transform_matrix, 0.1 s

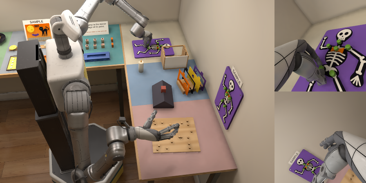R 434 -404 295, 84 54 3, 54 -84 0, 104, tips 9 -10 133, 25 112 135, 7 113 135, -11 113 131. L 605 452 17, 5 5 -100, -73 -68 -7, 2, tips 17 -36 122, 19 -62 125, 7 -47 71, -10 -45 64. Base. Camera 148 -1020 1233, 16 64 -75, 97 -25 0
right matrix: -0.022 0.540 0.842 0.434 -0.013 -0.842 0.539 -0.404 1.000 0.001 0.026 0.295; gripper: 0.104; thumb: 0.009 -0.010 0.133; index: 0.025 0.112 0.135; middle: 0.007 0.113 0.135; ring: -0.011 0.113 0.131
left matrix: 0.680 -0.732 0.052 0.605 -0.733 -0.678 0.046 0.452 0.002 -0.070 -0.998 0.017; gripper: 0.002; thumb: 0.017 -0.036 0.122; index: 0.019 -0.062 0.125; middle: 0.007 -0.047 0.071; ring: -0.010 -0.045 0.064
base: 0.000 0.000 0.000

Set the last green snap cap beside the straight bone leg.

right matrix: -0.023 0.540 0.841 0.434 -0.013 -0.842 0.540 -0.403 1.000 0.001 0.027 0.295
left matrix: 0.680 -0.732 0.052 0.605 -0.733 -0.678 0.047 0.452 0.001 -0.070 -0.998 0.017; gripper: 0.000; thumb: 0.018 -0.041 0.121; index: 0.019 -0.059 0.123
